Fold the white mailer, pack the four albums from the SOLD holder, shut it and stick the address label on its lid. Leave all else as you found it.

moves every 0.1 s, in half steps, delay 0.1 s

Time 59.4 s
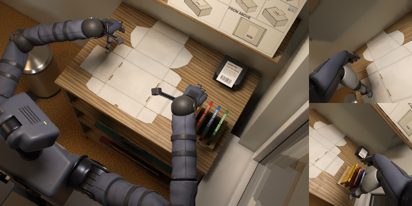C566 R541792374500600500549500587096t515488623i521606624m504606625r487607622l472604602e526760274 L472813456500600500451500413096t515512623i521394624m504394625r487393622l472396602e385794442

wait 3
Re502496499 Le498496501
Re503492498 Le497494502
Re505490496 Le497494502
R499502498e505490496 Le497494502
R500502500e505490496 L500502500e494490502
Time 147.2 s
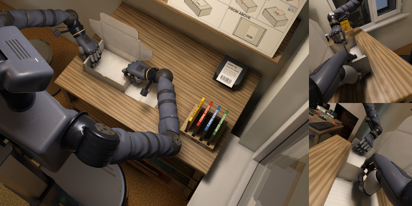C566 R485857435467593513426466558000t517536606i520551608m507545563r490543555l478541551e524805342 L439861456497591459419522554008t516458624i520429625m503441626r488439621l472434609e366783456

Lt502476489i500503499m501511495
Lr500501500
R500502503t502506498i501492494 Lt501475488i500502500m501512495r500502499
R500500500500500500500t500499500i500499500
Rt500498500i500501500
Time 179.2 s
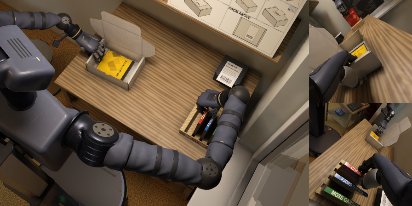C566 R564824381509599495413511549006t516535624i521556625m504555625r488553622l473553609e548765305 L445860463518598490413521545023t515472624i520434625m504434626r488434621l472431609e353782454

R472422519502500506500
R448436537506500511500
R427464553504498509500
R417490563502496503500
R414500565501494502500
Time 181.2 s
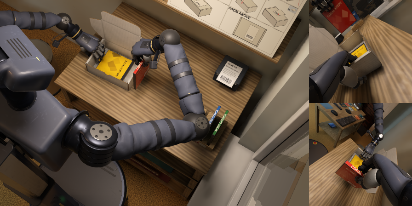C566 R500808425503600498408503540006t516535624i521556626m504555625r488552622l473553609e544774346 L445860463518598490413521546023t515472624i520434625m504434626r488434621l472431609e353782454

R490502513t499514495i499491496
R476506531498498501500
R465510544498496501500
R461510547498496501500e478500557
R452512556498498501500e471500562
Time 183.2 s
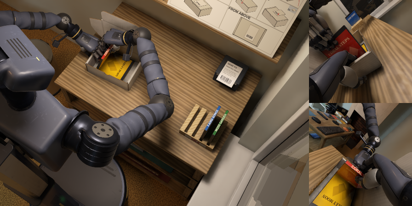C566 R464833457476596510410474535006t515535624i521556625m504555625r488552622l473553609e517793371 L445860463518598490413521546023t515472624i520434625m504434626r488434621l472431609e353782454

hold
R508506494501500504500t499507498i500495498m500499499r500499500
R522510483503502510500t500501500i500501500m500500501r500500501
R532516479504504512500t500499500i500502500m500502500r500502500l500502500
R530520480503504508500t500498500i500503500m500503500r500503500l500503500e517512470 L500500500
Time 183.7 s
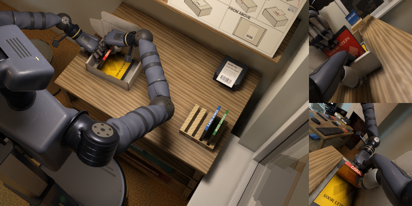C566 R466834456472595511411470536007t515534624i521557625m503555625r487553622l473553609e518795369 L445860463519598490413521545023t515472624i520434625m504434626r488434621l472431609e353782454

R528524484500504503500t500497500i500503500m500504500r500504499l500505500
R520526487499504498500t500493499i500508500m500510500r500507499l500508500
R516530491499506498500t500485500i500515500m500516500r500519500l500519500
R511534494499506498500t500477499i500522500m500519500r500523501l499524501
R508538494498504497500t500472499i500525500m500521500r500525501l499525499
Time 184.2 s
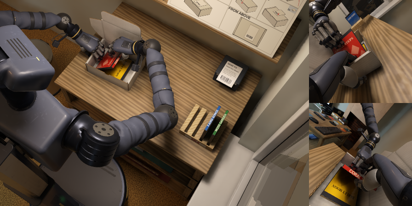C566 R472840453470595513414467539027t515524624i521567625m503567625r487563621l473565610e521798363 L445860463518598490413521545023t515472624i520434625m504434626r488434621l472431609e353782454

R503538498498504494500t501471498i500524500m501523500r500525500l499524495
R502538499498504494500t501475497i500516500m501519500l500516495
R500536500497504492500t502483496r500511499
R502532499494504489500t500495499
R503530500493502488500t499509503
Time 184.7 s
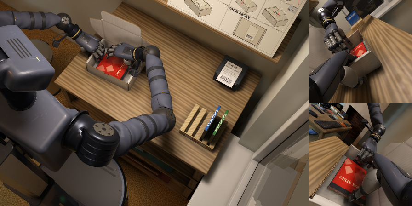C566 R474851452475596512414472543096t516483621i521599625m504598626r487598622l472599605e519800362 L445860463518598490413521545023t515472624i520434625m504434626r488434621l472431609e353782454

R508524497492500486500t498512504
R514516492491500484500
R516504491492500483500t500505501
R511494494495500486500t500502500
R505490496497500492500
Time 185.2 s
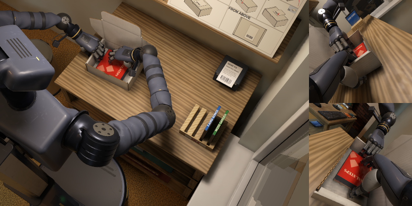C566 R476856451488599505412487545090t515494625i521599625m504599625r487600622l472599605e519798364 L445860463518598490413521545023t515472624i520434625m504434626r488434621l472431609e353782454

hold
hold
hold
R499470496498500497500t500508500i500492500m500492500r500492500l500494503
R500440493496500495500t500512500i500488500m500488500r500488500l500491504e526470501
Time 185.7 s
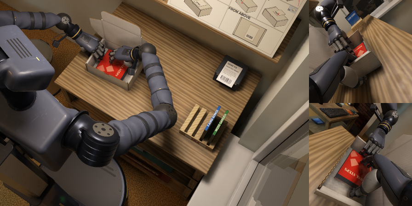C566 R477855450492600504411491546090t515494624i521599625m504599625r487600622l472599605e520797364 L445860463518598490413521545023t515472624i520434625m504434626r488434621l472431609e353782454

R498426491498500494500t500511500i500489500m500488500r500488500l500491503e531462501
R504432485495500494500t500511500i500489500m500488500r500488500l500489502
R526440468493500490500t500511500i500489500m500488500r500488500l500487500
R553448450493500488500t500510500i500489500m500488500r500488500l500488500
R565452441492500486500t500510500i500488500m500488500r500488500l500489500
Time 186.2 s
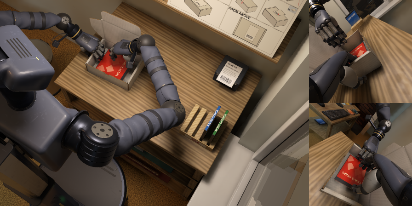C566 R479838446498600500411498546053t515512625i521581626m504580626r487581622l472582609e528789363 L445860463519598490413521545023t515472624i520434625m504434626r488434621l472431609e353782454

R567454437492500486500t500509500i500495500m500495500r500495500l500495500
R566452438491500484500t500501500i500498500r500496500l500496500
R566456438491500484500t500503499i500496499m500497499
R571468439493500490500t500503500i500497500m500498500
R577482436495500494500t500505499
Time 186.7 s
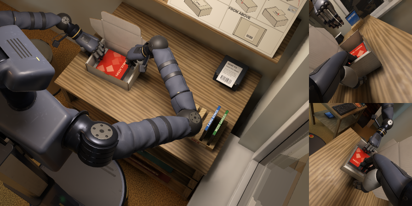C566 R498826430512599494412514546034t515521624i521570625m504570625r487569622l472571609e540779350 L445860463519598490413521545023t515472624i520434625m504434626r488434621l472431609e353782454

R582490436496502495500t501510498i500496499m500498499e528472431
R580492437496502495500t500501500i501500500m499500500
R581492438496502495500i500501500
R580494437
R580494437498502497500
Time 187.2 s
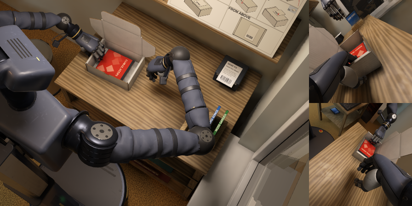C566 R520822413517598491414520546026t515527624i521568625m504568625r487569622l472571609e547773332 L445860463518598490413521545023t515472624i520434625m504434626r488434621l472431609e353782454

R582494436496502495500
R582492436496500495500
R580492437496500495500
R581492438496502495500
R580494437496502495500e499472453
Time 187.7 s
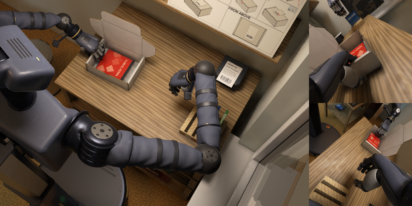C566 R542820396521597489415524547027t515526624i521568625m504568625r487569622l472571609e549767316 L445860463518598490413521545023t515472624i520434625m504434626r488434621l472431609e353782454

R580494437496502495500
R583494437
R583502440498500497500
R578508444499500498500
R549508465
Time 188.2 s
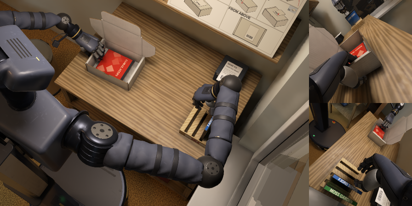C566 R564819380524596486416527547027t515526624i521568625m504568625r487569622l472571609e549761305 L445860463519598490413521545023t515472624i520434625m504434626r488434621l472431609e353782454

R518502487
hold
hold
hold
R500526503t500504500i500496500m500496500r500495500l500496500 L500494500
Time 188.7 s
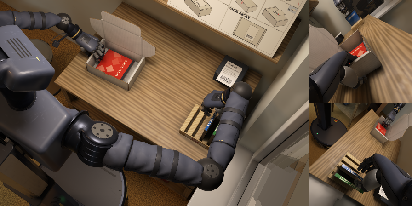C566 R571820376524596486416528547027t515526624i521568625m504568625r487569622l472571609e549761304 L445860463518598490413521545023t515472624i520434625m504434626r488434621l472431609e353782454

R500548503499498498500m500495500l500495500 L500490500
R498554501t500504500i500495500m501495500r500494500l500495500 L501488502
R498542501t500504500i500495500m500495500r500494500l500495500 L500490500
R499532498i500495500m500495500r500494500l500494500 L500492500
R499522498t500503500i500495500m500495500r500494500l500494500
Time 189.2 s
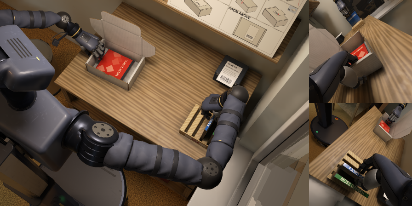C566 R571830376525596486416528546017t515531624i521563625m504562625r487562622l472565609e548764305 L445858463518598490413521545023t515472624i520434625m504434626r488434621l472431609e352781455

R500512500t500504500i500495500m500494500r500494500l500494500
R500504500t500504500i500495500m500494500r500494500l500494500
R500500500t499499500i501500500m500497500r500495500l500494500
Rt500507498i500498499m500499499r500498499l500497500
Rt501514496i500495498m500499498r501498499
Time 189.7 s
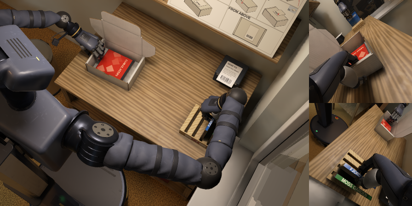C566 R571833376525596486416528546009t515532625i521557626m504555626r487553622l472555610e548765306 L445857463518598490413521545023t515472624i520434625m504434626r488434621l472431609e352781455

Rt502518494i499492497m501497498
hold
Ri499491497m500495498r500497499l500499500
Rt501515495
Ri500491497r500496498
R500498500
R500488500
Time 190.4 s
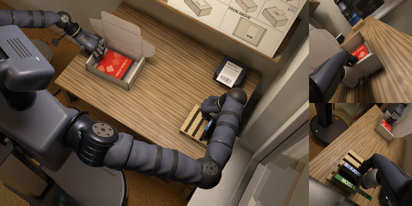C566 R570833376524596486416528546007t515534624i521557625m503556625r487553622l472553609e548765306 L445857463518598490413521545023t515472624i520434625m504434626r488434621l472431609e352781455

R500474500
R500454500
R498438501
R495434504502500503500
R489442506505500506500e502478493
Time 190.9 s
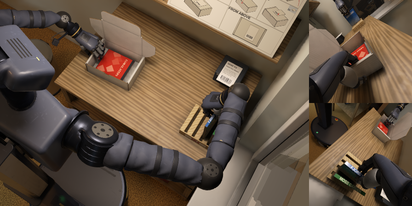C566 R570823376524596486416528546006t516535624i521557626m504555625r487552622l472553609e549763305 L445857463518598490413521545023t515472624i520434625m504434626r488434621l472431609e352781455

R480448513506502511500
R467448523508500514500
R449450536510500517500
R433456548512500519500
R421474558508498514500
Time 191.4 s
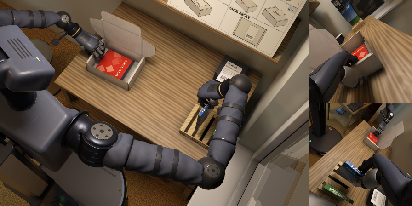C566 R561809382513599493414514548006t516535624i521557626m504555625r487552621l472553609e549759304 L445857463518598490413521546023t515472624i520434625m504434626r488434621l472431609e352781455

R415492564503496508500
R412500566501494504500
R412502566t499515495i499490496r501499500
R412502566501496502500e503516553
R413500564502496503500e502512559
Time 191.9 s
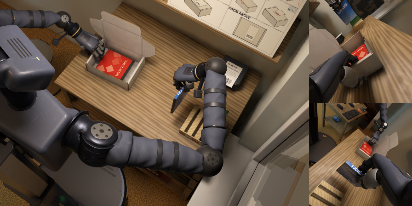C566 R538807399507600496411508545005t516535624i521557625m503555625r487552622l472553609e550764314 L445857463518598490413521545023t515472624i520434625m504434626r488434621l472431609e352781455

R414500565502496503500
R414502565502496503500
R412502566501494502500
R411502565501494502500
R413500564502496503500
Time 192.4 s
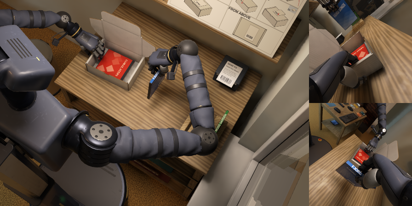C566 R514808416505600497409506541005t516535624i521557625m503555625r488553622l472553609e549769332 L445857463518598490413521546023t515472624i520434625m504434626r488434621l472431609e352781455

R420500560502496503500e481510572
R451500537
R482500513
hold
hold
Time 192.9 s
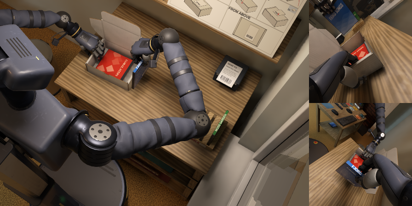C566 R500808426504600498408504539005t516535624i521557625m503555625r488553622l472553609e545771347 L445857463519598490413521545023t515472624i520434625m504434626r488434621l472431609e352781455

hold
R484502519502498499500
R466506538502494496500
R458508547501492494500
R459510549501492494500
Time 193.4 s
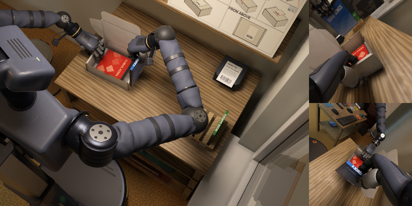C566 R496809431505600499407505536005t516535624i521557625m503555625r488553622l472553609e543772351 L445857463518598490413521546023t515472624i520434625m504434626r488434621l472431609e352781455

R447512560
R435516569502498503500
R427524573505500506500e452512569
R427534566506500508500
R431540555507500510500
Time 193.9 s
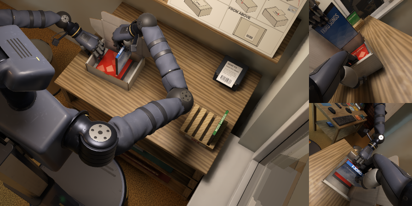C566 R479814448504600501406504534005t516535624i521557625m503555625r488553622l472553609e532774369 L445857463518598490413521545023t515472624i520434625m504434626r488434621l472431609e352781455

R437544543508500514500
R447546533510502517500
R458544524510502517500
R472538513509500516500
R486530505508500514500
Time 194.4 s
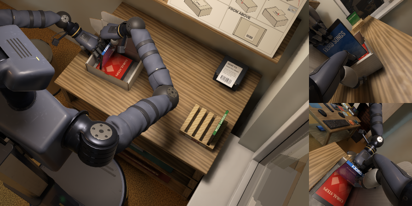C566 R464826458491599507407489534005t516535624i521557625m503555625r488553622l472553609e521784376 L445857463518598490413521545023t515472624i520434625m504434626r488434621l472431609e352781455

R502524499507500512500
R511520494508500511500t499514495m501497499r500497499
R511512494
hold
hold
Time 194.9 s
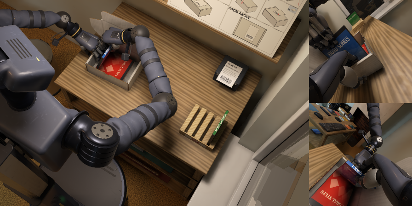C566 R465830457482597513408478533005t516535624i521557625m504555625r487552622l472553609e520790372 L445857463518598490413521546023t515472624i520434625m504434626r488434621l472431609e352781455

hold
R513508490498504514500t499507498i500495499m500499500r500499500
R528514481497506525500t500501500i500500501m499500500r500501500
R536522478497506520500t500499500i500501500m500501500r500501500l500502500
R531524481498506507500t500498500i500503500m500503500r500503500l500503500
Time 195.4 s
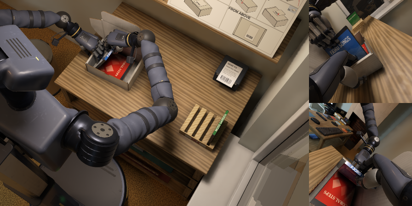C566 R468832455471595513412469536008t516533625i521558626m504555625r487553622l472553609e521793368 L445857463519598490413521545023t515472624i520434625m504434626r488434621l472431609e352781455

R524528485498506501500t500497499i500504499m501504500r500504500l500505500e512506479
R516528491500504500500t500493500i500508500m500510500r501508499l500510500
R512534493499504498500t500484500i500515500m500516500r500517500l500519500
R506538495498504497500t500476500i500521500m500519500r500521500l499522501
R503540498498504494500t500470498i500525499m500521500r500524501l497527499
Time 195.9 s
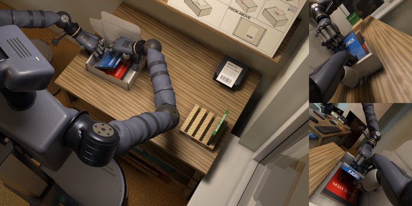C566 R473840452471595513414468540035t515520625i521571626m504570625r488567622l472570610e522796363 L445857463518598490413521545023t515472624i520434625m504434626r488434621l472431609e352781455

R502538499498506494500t500467496i500524499m500523500r500526500l499522496
R502536499498506494500t500474496i500516500m500519500r500520499l502513496
R502534499497504492500t500484496r500512499l502508497
R503532500493502488500t500502501
R506528498491502484500t499510503r500502500
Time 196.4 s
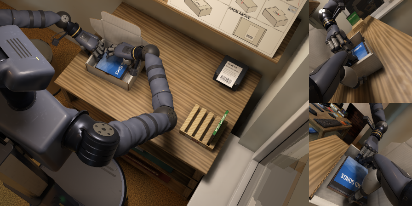C566 R474850452478597512414475544096t516481620i521599626m504599626r488599622l473596606e520798362 L445857463518598490413521545023t515472624i520434625m504434626r488434621l472431609e352781455

R511518494491500484500t499512504l499503499
R514510492491500484500t500508502
R512500493493500488500t500504501
R508492494496500491500
R503492498498500494500
